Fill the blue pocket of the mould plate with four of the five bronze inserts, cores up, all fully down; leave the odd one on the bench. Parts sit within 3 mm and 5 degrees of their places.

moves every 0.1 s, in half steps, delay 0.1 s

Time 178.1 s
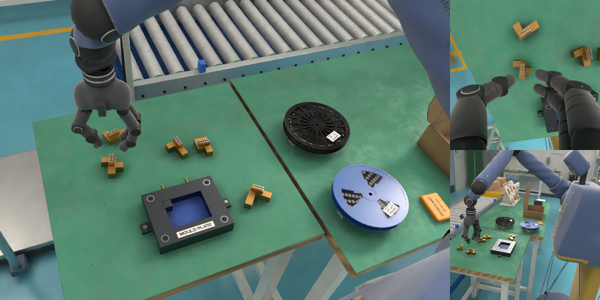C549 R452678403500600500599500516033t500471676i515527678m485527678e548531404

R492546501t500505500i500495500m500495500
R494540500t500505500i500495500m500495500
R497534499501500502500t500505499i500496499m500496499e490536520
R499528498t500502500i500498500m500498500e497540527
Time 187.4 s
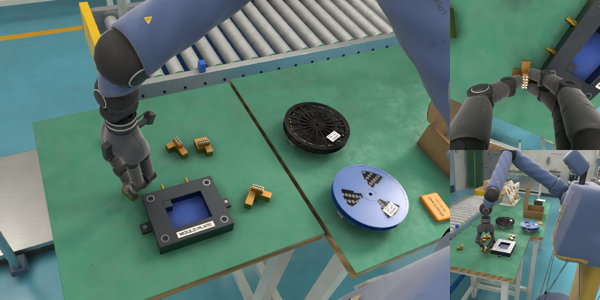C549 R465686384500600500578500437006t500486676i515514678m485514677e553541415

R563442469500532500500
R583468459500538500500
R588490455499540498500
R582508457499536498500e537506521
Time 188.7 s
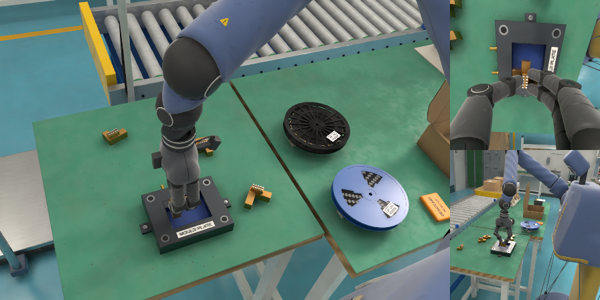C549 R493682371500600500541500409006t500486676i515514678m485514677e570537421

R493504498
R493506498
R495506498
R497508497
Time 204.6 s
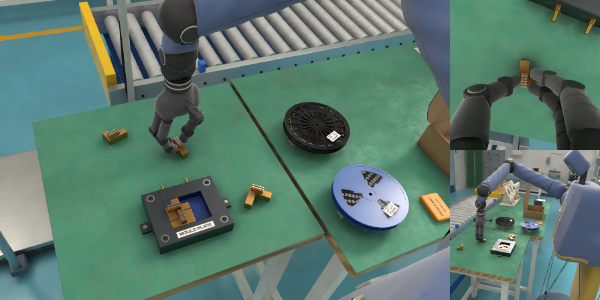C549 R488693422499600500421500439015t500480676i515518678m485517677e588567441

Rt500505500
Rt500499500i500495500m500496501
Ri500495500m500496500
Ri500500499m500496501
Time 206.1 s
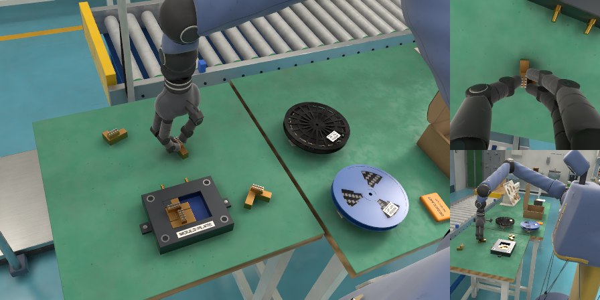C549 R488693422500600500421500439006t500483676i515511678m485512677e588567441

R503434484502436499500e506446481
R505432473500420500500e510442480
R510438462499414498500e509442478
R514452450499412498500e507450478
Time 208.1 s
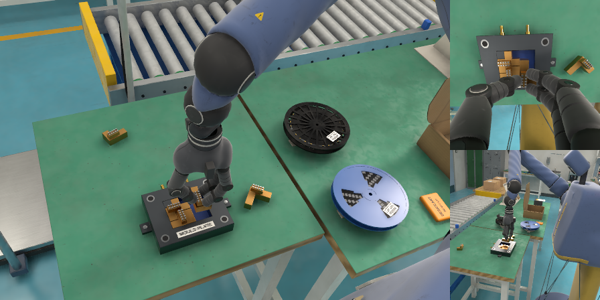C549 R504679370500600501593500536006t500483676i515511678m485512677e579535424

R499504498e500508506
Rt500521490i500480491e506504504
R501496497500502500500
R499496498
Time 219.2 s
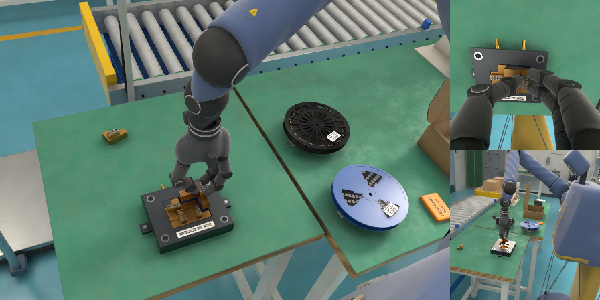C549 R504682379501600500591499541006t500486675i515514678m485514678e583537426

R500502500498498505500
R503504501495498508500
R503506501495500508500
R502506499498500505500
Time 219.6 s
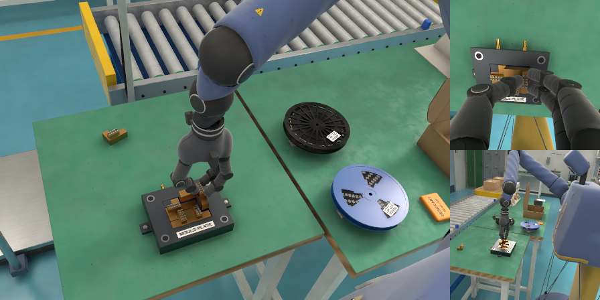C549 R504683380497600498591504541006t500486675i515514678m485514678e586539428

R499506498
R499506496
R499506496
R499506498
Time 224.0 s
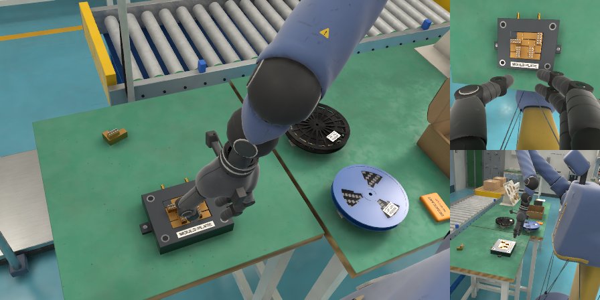C549 R509669355483598510590511542040t500468676i515530678m485530678e581523415

done
